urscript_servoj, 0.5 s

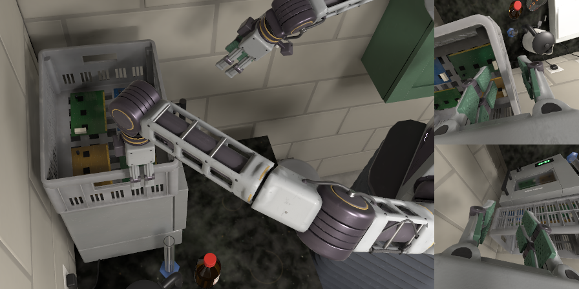R joints 135 -2 -111 68 -66 73 -123, 629 147 639, 49 6 -87, -14 99 -1, 50. L joints -42 139 33 60 -52 90 -132, 658 492 563, 2 2 -100, -71 70 0, 50. Torso joints 506. Camera 311 876 1467, 22 -50 -84, -85 -52 8
servoj([2.3548, -0.0412, -1.9460, 1.1898, -1.1479, 1.2691, -2.1425]) # right
rq_move(141) # right
servoj([-0.7291, 2.4338, 0.5712, 1.0531, -0.9013, 1.5706, -2.3118]) # left
rq_move(142) # left
set_torso([0.506])

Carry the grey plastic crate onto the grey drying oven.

servoj([2.3522, -0.0442, -1.9464, 1.1845, -1.1480, 1.2695, -2.1448]) # right
servoj([-0.5176, 2.4331, 0.5772, 1.2201, -0.8731, 1.6846, -2.1832]) # left
